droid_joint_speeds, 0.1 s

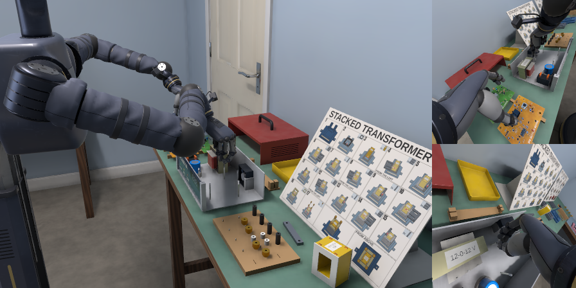R joints 66 3 -81 86 32 -114 115, 532 15 903, 0 0 -100, 71 -70 0, 3, tips 15 38 124, 24 56 126, 6 56 125, -10 42 58, -22 42 52. L joints 95 83 -113 109 123 -33 -23, 468 299 952, -8 -39 -92, -86 49 -13, 91, tips 15 6 124, 24 -100 125, 6 -100 125, -10 -40 66, -22 -39 59. Torso joints 707. Base. Camera 244 -1076 1397, 22 90 -37, 97 -24 -2

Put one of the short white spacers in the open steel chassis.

[0.06, 0.00, -0.14, -0.03, 0.12, 0.09, 0.11, 1.00, 0.000, 0.000, 0.000, 0.000, 0.000, 0.000, 0.000, 0.000, 0.000, 0.000, 0.000, 0.000, 0.000, 0.000, 0.000, 0.01, 0.00, 0.00, 0.00, 0.00, -0.01, 0.01, 0.05, 0.000, 0.000, 0.000, 0.000, 0.000, 0.000, 0.000, 0.000, 0.000, 0.000, 0.000, 0.000, 0.000, 0.000, 0.000, -0.002, 0.000, 0.000, 0.00]
